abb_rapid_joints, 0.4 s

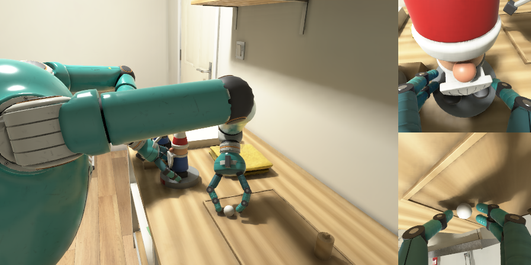R joints 112 38 -109 78 -72 98 -77, 469 -201 31, -34 -52 -79, 72 -68 14, 40, tips 0 -29 145, 12 28 146, -12 28 147. L joints 96 47 -97 139 -159 87 13, 427 45 40, 70 -19 -69, -33 -94 -7, 92, tips 0 55 145, 12 -54 147, -12 -54 147. Torso joints 437. Base. Camera 43 -727 499, 49 80 -35, 86 -51 3
T_ROB_R: MoveAbsJ [112.5,37.6,-109.3,77.6,-72.5,97.8,-77.0], vmax, fine, tool0;
T_ROB_R: g_MoveTo 39.7;
T_ROB_R: Set_thumb [0.0,-28.8,145.3];
T_ROB_R: Set_index [11.5,28.4,146.2];
T_ROB_R: Set_middle [-11.5,27.6,146.6];
T_ROB_L: MoveAbsJ [96.4,47.0,-97.2,138.6,-159.3,86.8,12.8], vmax, fine, tool0;
T_ROB_L: g_MoveTo 92.5;
T_ROB_L: Set_thumb [0.0,55.5,145.3];
T_ROB_L: Set_index [11.5,-53.9,146.8];
T_ROB_L: Set_middle [-11.5,-54.3,146.5];
Set_torso [436.7];
Set_base [0.0,0.0,0.0];

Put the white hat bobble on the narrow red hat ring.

T_ROB_R: MoveAbsJ [113.6,56.8,-104.2,102.7,-83.2,78.4,-84.2], vmax, fine, tool0;
T_ROB_R: g_MoveTo 40.2;
T_ROB_R: Set_thumb [0.0,-28.3,145.3];
T_ROB_R: Set_index [11.5,28.1,146.2];
T_ROB_L: MoveAbsJ [96.1,46.7,-97.7,137.8,-158.9,86.6,12.3], vmax, fine, tool0;
T_ROB_L: g_MoveTo 90.2;
T_ROB_L: Set_thumb [0.0,54.5,146.1];
T_ROB_L: Set_index [11.5,-54.2,146.8];
T_ROB_L: Set_middle [-11.5,-51.6,146.7];
